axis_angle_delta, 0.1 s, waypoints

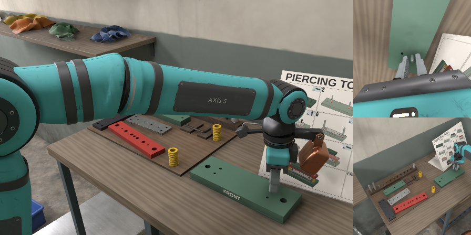R 562 -415 49, 0 0 -100, 98 18 0, 20. Base. Camera -111 -486 572, 81 39 -45, 40 -91 -6

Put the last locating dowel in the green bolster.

position: 0.0 0.0 0.2; rotation: -0.46 -0.40 -0.79 0.8
base: 0.1 0.0 0.0
